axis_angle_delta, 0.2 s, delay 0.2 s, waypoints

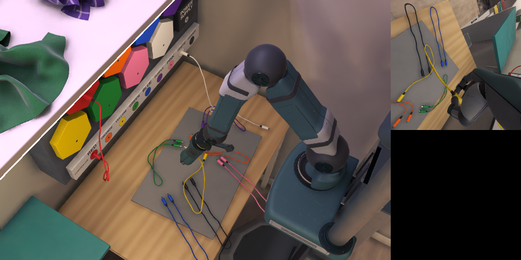R 478 45 245, 41 -53 -74, 26 85 -46, 0, tips 18 36 105, 19 57 108, 6 45 63. Base. Camera 95 681 1493, 27 -48 -83, -86 -51 1

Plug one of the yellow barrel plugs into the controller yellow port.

position: 5.4 4.6 6.0; rotation: -0.40 0.28 0.88 20.6; gripper: 0.1; thumb: 0.2 1.6 -0.9; index: 0.3 -1.7 -1.1; middle: 0.0 0.0 0.0
base: 0.0 0.0 0.0
